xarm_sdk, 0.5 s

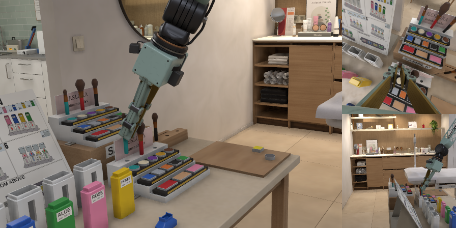R 809 30 155, 48 13 -87, 27 -96 0, 10. Camera 93 798 455, 58 -77 -25, -81 -59 -5
arm.set_servo_cartesian([808.9, 30.3, 154.8, -179.9, -29.7, 15.5])
arm.set_gripper_position(49)

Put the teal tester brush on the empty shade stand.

arm.set_servo_cartesian([807.9, 29.4, 142.9, -180.1, -29.7, 15.5])
arm.set_gripper_position(0)
